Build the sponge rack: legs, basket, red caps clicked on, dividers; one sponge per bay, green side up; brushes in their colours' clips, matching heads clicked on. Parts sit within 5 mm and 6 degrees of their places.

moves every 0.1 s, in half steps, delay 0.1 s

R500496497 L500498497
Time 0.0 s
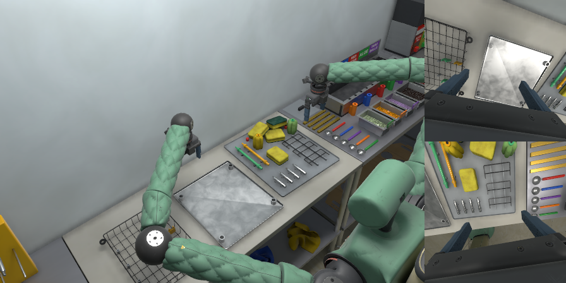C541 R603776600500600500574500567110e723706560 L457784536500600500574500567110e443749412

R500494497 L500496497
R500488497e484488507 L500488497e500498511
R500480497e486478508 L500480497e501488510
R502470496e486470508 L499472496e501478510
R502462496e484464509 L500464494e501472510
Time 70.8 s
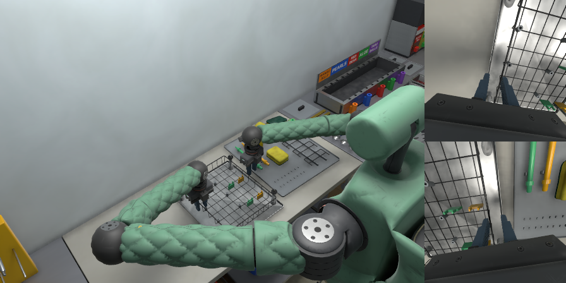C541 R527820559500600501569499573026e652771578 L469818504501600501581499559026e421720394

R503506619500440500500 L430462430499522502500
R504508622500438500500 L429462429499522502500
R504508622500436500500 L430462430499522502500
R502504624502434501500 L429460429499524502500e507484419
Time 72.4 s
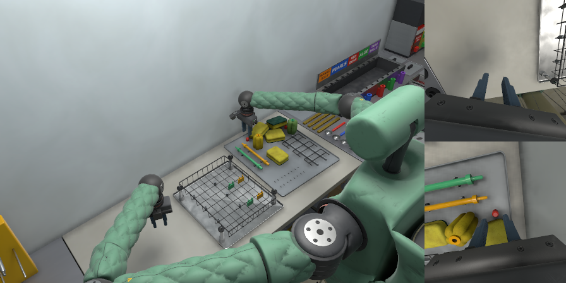C541 R527831639500600500438500578034e641754584 L433799470499600500597501524030e425710347

hold
hold
hold
hold
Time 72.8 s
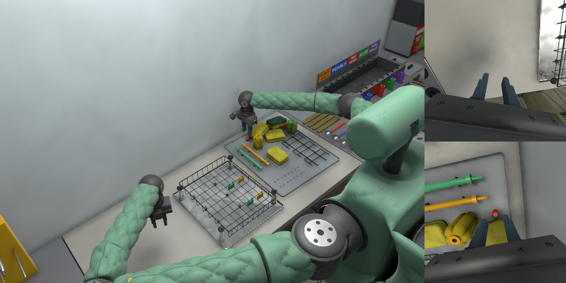C541 R527831639500600500438500578034e641754584 L433799470499600500597501524030e425710347

R504500498
R502518497
R500536497
R500542497
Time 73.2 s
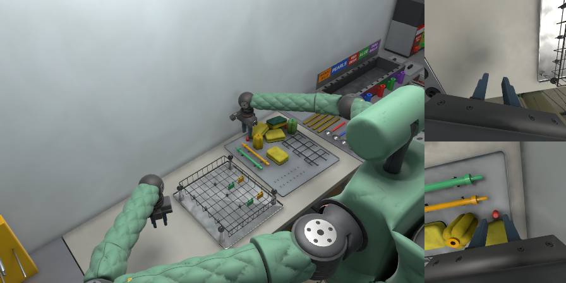C541 R527834639500600500438500578034e641755584 L433799470499600500597501524030e425710347

R501536498
R501528498
R501524498
R503514500
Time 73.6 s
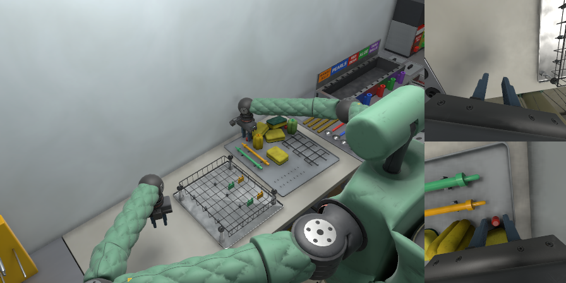C541 R527842639500600500438500578034e638759582 L433799470499600500597501524030e425710347

hold
hold
R504496498499500502466
hold
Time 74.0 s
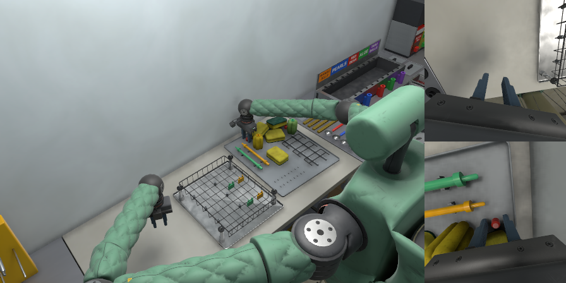C541 R527843639500600500438500578034e638760582 L433799470499600500597501524030e425710347

R503498500
hold
hold
hold
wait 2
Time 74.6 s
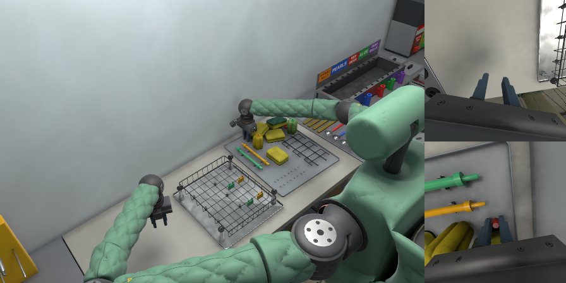C541 R527843639500600500438500578017e638760582 L433799470499600500597501524030e425710347

R499472494
R493446487500502500500
R471438465500508500500e475480503
R451450439500514500500e460488499
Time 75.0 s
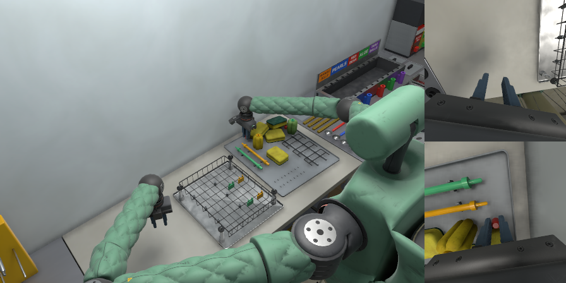C541 R525837637500600500439500579017e639758583 L433799470499600500597501524030e425710347

R438454424500518500500e450496496
R436460420500520500500e445502493
R434464418500518500500e440504489
R432466419500518500500e434504487
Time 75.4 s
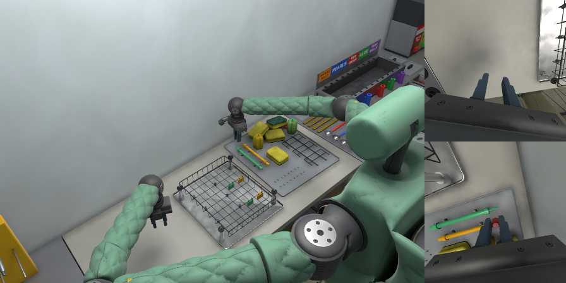C541 R512828621500600500450500587017e634756583 L432799470499600500597500524030e425710347

R433472417500520500500e431508484
R434478418499520502500e432510483
R432482414499518502500e428512479
R431486416499518502500e420512476
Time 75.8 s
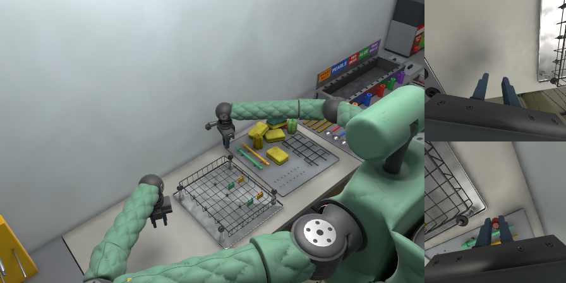C541 R497823603500600500463500593017e624756581 L433799470499600500597501524030e425710347

R431488416500518500500
R431488416500518500500
R432490414500518500500
R431488416499518502500
